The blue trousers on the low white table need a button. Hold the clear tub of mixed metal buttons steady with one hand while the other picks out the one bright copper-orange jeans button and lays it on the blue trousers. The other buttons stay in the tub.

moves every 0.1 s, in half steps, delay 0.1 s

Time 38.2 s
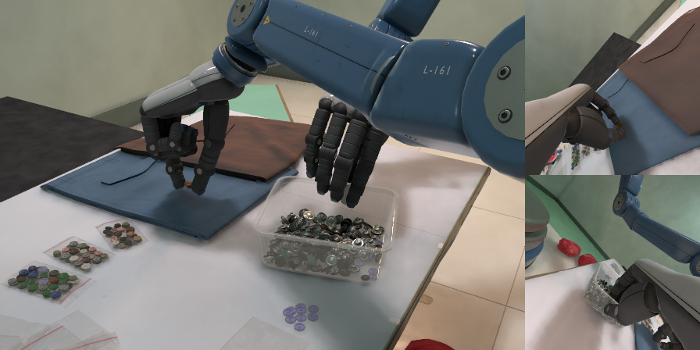C526 R534600433473589464479458412000t521556677i530575678m505576677r483578673l460574655e610469509 L470599437492598482589499455000t532448678i531413679m508443591r486447584l470446578e553533334

L502514499
L501508497
hold
hold
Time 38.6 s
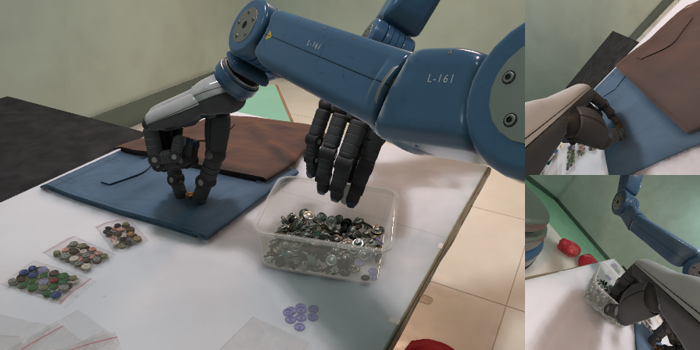C526 R534600433473589464479458412000t521556677i530575678m505576677r483578673l460574655e610469509 L470603437491598483589500455000t532448678i531413679m508443591r486447584l470446578e554533334

Rt502508497r499500500
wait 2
L502502499
L502504499
L500504500
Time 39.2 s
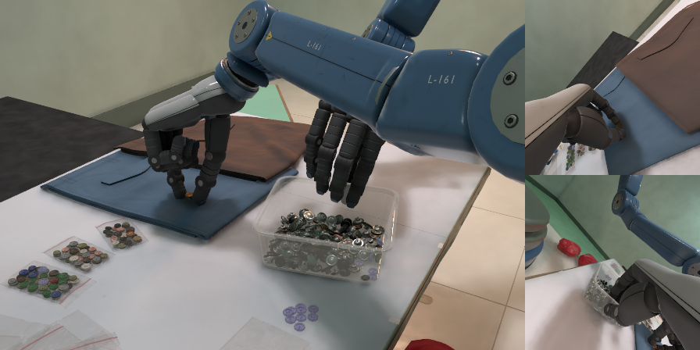C526 R534600433473589464479458412000t521556676i530575678m505576677r482579673l460574655e610469509 L470603437491598483589500455000t532448678i531413679m508443591r486447584l470446578e554533334

hold
L502504499
hold
hold
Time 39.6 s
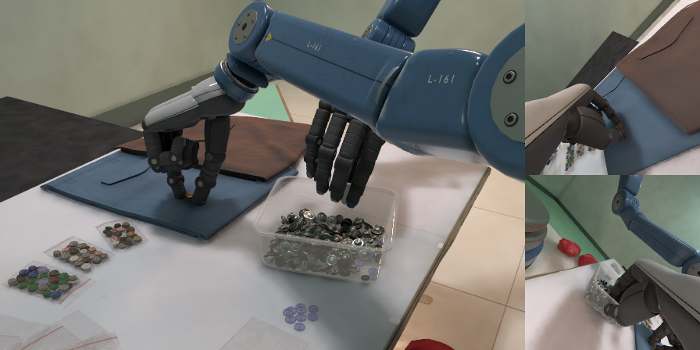C526 R534600433473589464479458412000t521556676i530575678m505576677r482579673l460574655e610469509 L470604437491598483589500455000t531448678i531413679m508443591r486447584l470446578e554533334

Rt501508497i500493497m501498499r501498499 Lt502501500i499498500
Lt504501500
hold
Ri499494498r499500500 Lt504502500
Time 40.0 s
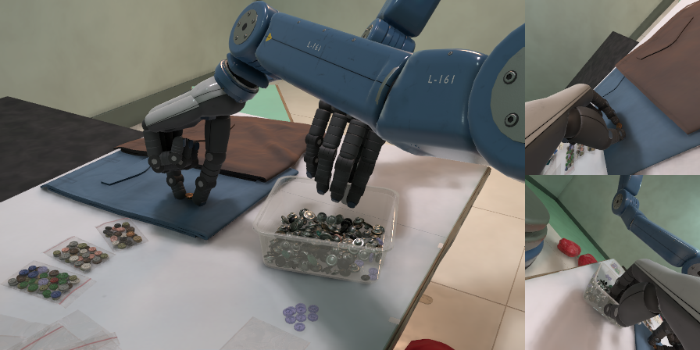C526 R534600433473589464479458412000t522556676i530574678m506576677r482578672l460574655e610469509 L470604437491598483589500455000t531448678i530412678m508443591r486447584l470446578e554533334

Li501499500
hold
Lt503503500
hold
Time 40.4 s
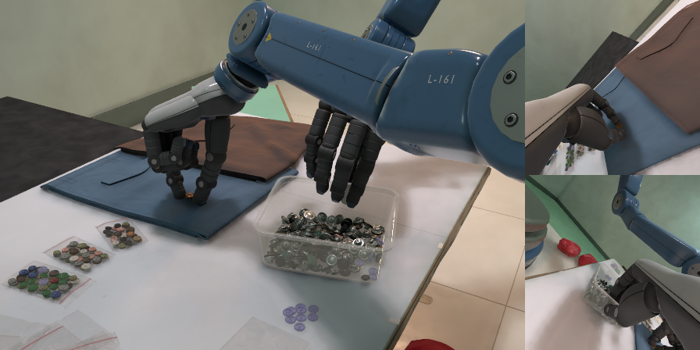C526 R534600433473589464479458412000t522556676i530574678m506576677r481578672l460574655e610469509 L470604437491598483589500455000t532449678i531412678m508443591r486447584l470446578e554533334

Lt501504501
Lt500506501
hold
Lt500505501
